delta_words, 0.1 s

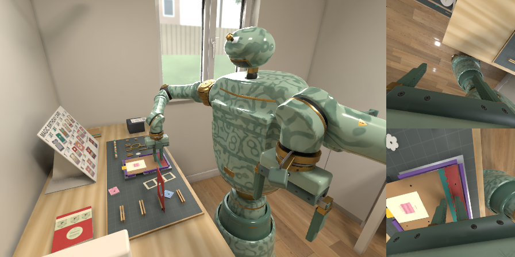R -174 513 821, 0 100 0, 92 0 38, 20. L 186 305 288, 1 100 1, -55 0 83, 110. Base. Camera 555, 0 39 92, 100 -1 0

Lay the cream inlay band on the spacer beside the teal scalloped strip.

R up 4 open 8 L right 0
